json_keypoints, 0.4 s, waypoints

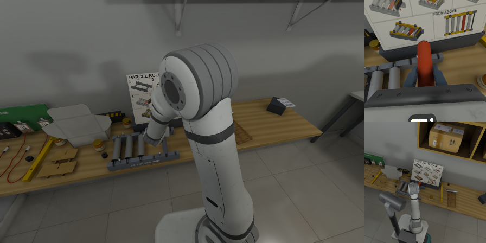R 549 177 139, 76 -6 -65, -8 -100 0, 37. Base. Head -9 43. Camera 6 137 692, 73 -12 -68, -16 -99 0
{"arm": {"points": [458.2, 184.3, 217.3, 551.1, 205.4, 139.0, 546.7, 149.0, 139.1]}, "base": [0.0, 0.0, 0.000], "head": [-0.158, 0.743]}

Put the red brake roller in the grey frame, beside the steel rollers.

{"arm": {"points": [443.3, 223.0, 177.2, 532.8, 251.9, 99.2, 535.6, 205.3, 99.0]}, "base": [0.0, 0.0, 0.001]}
